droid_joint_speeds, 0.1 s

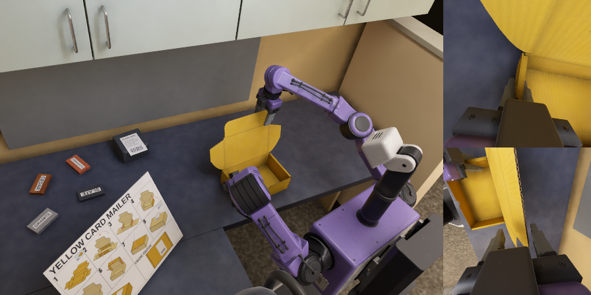R joints 124 0 73 40 -17 -125 -3, 600 -39 267, 12 -1 -99, 99 -7 12, 56. L joints 147 23 27 124 -93 -36 101, 524 153 28, 56 -5 -83, -8 -100 0, 13. Torso joints 537. Base. Camera -154 815 1188, 53 -47 -71, -57 -81 11

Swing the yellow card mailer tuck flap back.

[0.00, 0.02, 0.00, 0.02, -0.01, 0.02, -0.01, 0.66, 0.00, -0.01, 0.00, -0.01, 0.01, 0.00, -0.01, 0.96, 0.000, 0.000, 0.000, 0.00]
